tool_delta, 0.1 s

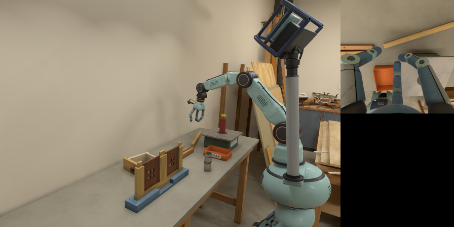R 212 400 1678, -11 98 16, 89 3 45, 29, tips 0 -45 146, 10 5 147, -10 6 147. Base. Camera 617, 1 21 98, 100 -3 0

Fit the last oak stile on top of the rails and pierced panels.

R542551515490506525501i500500500m499500500 B500500500
